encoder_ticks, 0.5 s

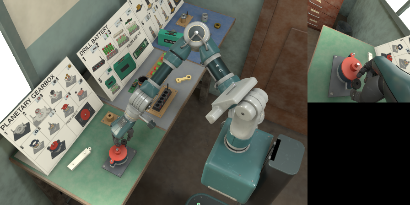R joints 118 30 -127 114 -92 25 -157, 477 40 87, 1 0 -100, 46 89 1, 18, tips 15 23 124, 15 71 126, 6 43 74, -10 41 66, -22 39 60. Torso joints 667. Base. Camera 39 548 1265, 29 -51 -81, -88 -47 -2
3385,2389,597,3348,1001,2328,260,18,15,23,124,15,71,126,6,43,74,-10,41,66,-22,39,60,667,0,0,2048

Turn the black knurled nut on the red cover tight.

3387,2386,595,3352,974,2329,303,10,15,28,124,15,62,125,6,43,74,-10,41,65,-21,39,60,667,0,0,2048
